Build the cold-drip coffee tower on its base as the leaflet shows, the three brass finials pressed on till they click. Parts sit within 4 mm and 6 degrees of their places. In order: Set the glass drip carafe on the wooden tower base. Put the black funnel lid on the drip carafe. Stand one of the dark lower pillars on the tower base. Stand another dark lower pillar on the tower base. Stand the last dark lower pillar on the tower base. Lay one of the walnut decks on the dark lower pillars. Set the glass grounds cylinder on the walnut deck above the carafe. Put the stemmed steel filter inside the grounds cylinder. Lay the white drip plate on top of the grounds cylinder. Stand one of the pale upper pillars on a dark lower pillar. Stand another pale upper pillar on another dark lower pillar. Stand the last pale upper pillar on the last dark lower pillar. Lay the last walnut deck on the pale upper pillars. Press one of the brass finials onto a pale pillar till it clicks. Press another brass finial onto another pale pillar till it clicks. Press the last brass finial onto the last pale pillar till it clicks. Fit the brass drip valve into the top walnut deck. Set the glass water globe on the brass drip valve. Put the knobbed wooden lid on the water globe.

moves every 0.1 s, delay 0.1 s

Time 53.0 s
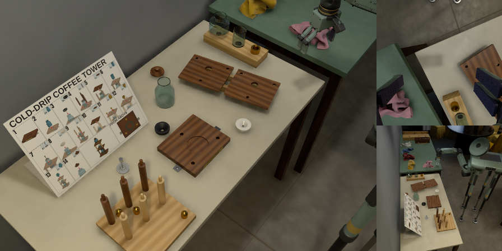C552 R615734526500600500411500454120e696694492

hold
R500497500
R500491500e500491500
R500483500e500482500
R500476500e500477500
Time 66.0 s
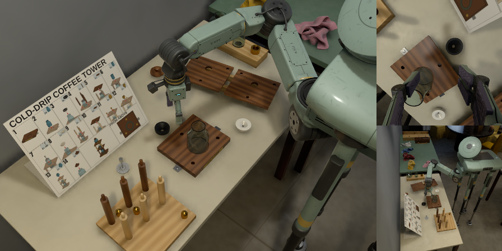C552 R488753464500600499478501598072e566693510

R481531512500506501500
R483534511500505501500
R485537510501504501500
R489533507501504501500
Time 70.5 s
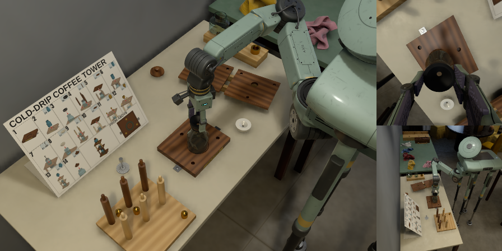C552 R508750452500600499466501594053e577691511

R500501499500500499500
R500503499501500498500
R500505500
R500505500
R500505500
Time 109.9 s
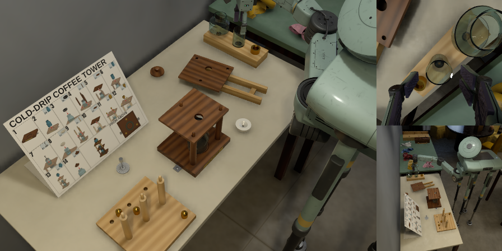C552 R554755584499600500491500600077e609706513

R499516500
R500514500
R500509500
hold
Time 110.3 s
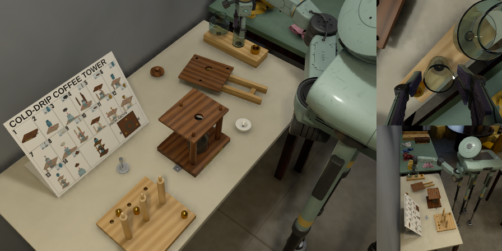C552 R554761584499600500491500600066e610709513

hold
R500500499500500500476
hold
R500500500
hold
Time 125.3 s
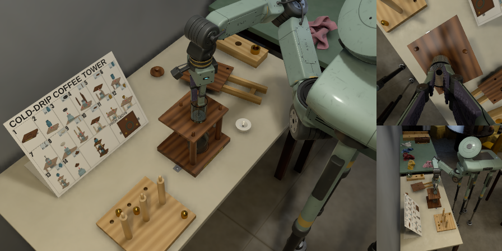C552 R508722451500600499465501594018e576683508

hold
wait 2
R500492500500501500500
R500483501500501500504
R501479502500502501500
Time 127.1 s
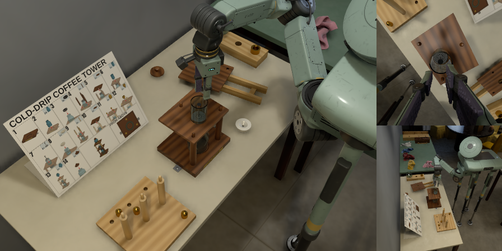C552 R514714451500600499469501595025e583679505

B450480500
B456482500
B467487500
B482493501
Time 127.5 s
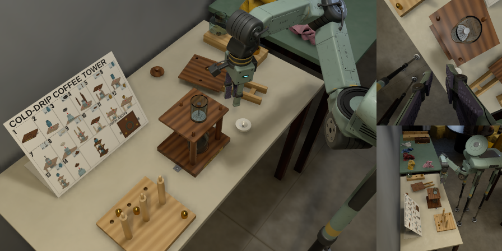C552 R536713443499600499468500595025e604679498

hold
hold
hold
hold
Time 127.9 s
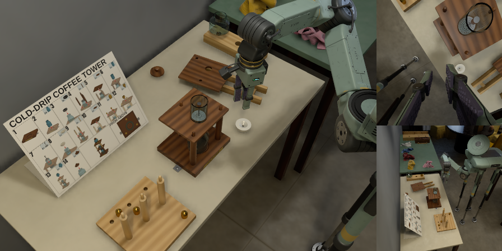C552 R539714442499600499468500595025e608679496

hold
hold
hold
hold
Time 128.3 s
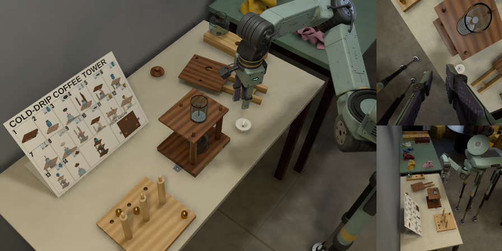C552 R539713442499600499468500595025e608679496

hold
hold
hold
hold
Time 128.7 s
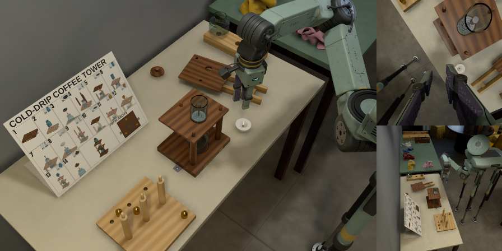C552 R540713442499600499468500595025e608679496

hold
hold
R505511504500502500500
R509522508500503500507
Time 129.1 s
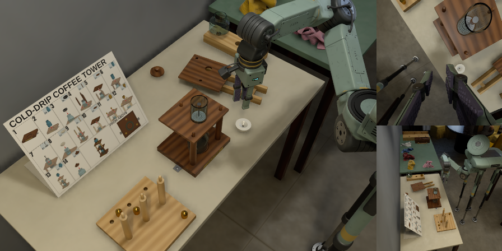C552 R540713442499600499468500595025e608679496

R511528512500504500500
R511529516500505500518
R513533522500508500500
R513535528500509500521
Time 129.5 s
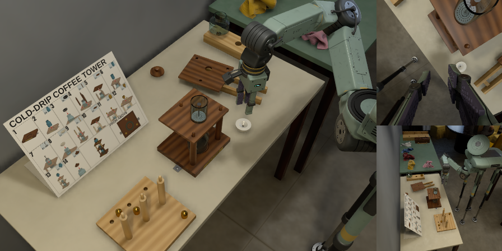C552 R544725447499600499474500597036e615685499

R511537533500510500500
R509536536500511499518
R508536536500511499500
R506536534501511500520
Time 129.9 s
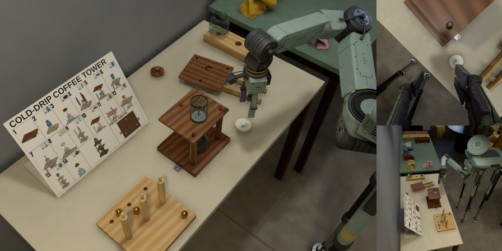C552 R549740460500600499489501599060e628695502

R504537529501510500500
R501536522501509500507
R500534515501508500500
R499534509501507500500
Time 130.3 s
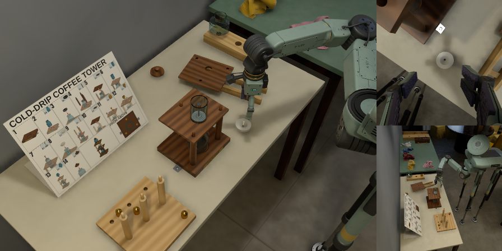C552 R551756473500600499504501600082e636703503

R499539506501506500500
R499541503500506500500e499522502
R500534501500505500500e501520502
R500522501
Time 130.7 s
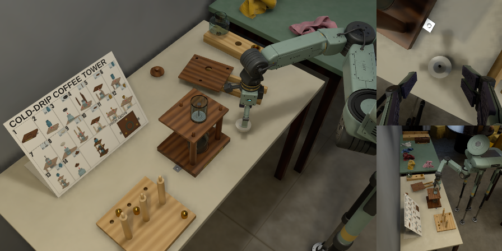C552 R551773476500600499514500599082e637711503

R500511500501501501500
hold
hold
hold
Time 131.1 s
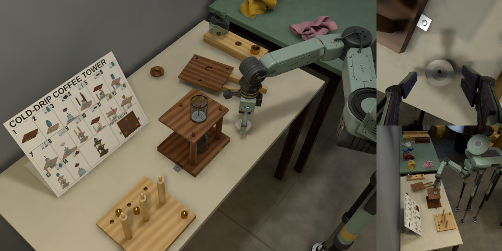C552 R551779476500600500517500599082e637715504

hold
R500502501500500500496
R500505501500500500490
R500508500
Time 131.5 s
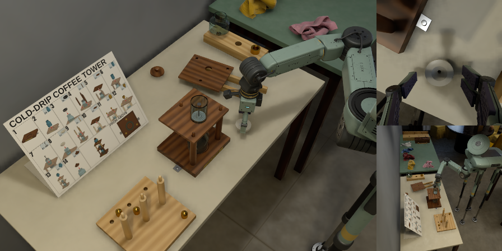C552 R551780476500600500517500599080e637715504

R500509500500500500492
R500508500
R500506500
R500503500
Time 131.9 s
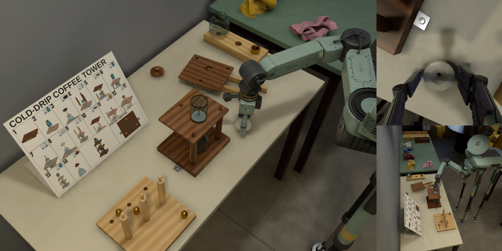C552 R551783476500600500517500599069e637716504

hold
R500500500500500500476
hold
hold
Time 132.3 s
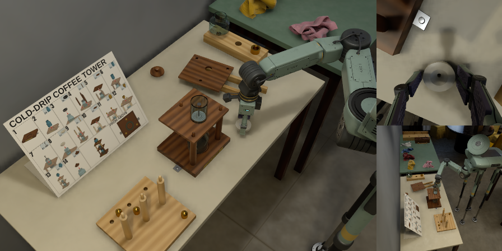C552 R551784476500600500517500599063e637717504

hold
hold
hold
hold
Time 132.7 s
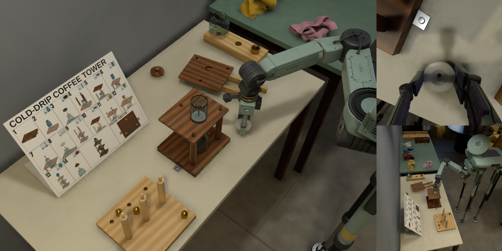C552 R551784476500600500517500599055e637717504

hold
R500490500
R500478500500499500500
R499463500500496500500
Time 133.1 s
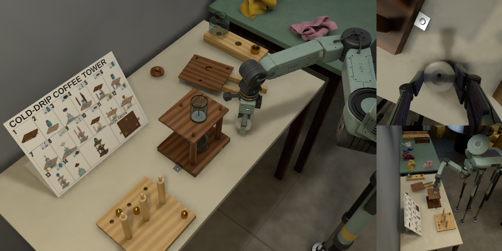C552 R551781476500600500516500599055e637716504

R498452500500494499500
R496445499500492499500
R493444497499491500500
R486443495499490500500e482476499
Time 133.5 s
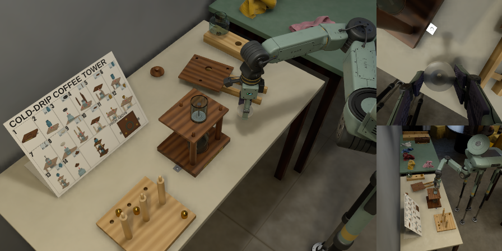C552 R549760476500600500507500600055e636706503

R480446492500489500500e473477499
R472451487500489499500
R465455484500489499500
R464457482500489500500
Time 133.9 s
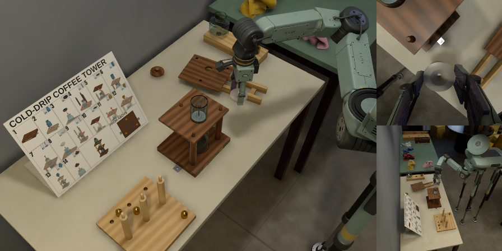C552 R540737472501600500491500600055e625695503

R466457480500489501500
R466460477500489501500
R465470476500490500500
R463484474500492500500
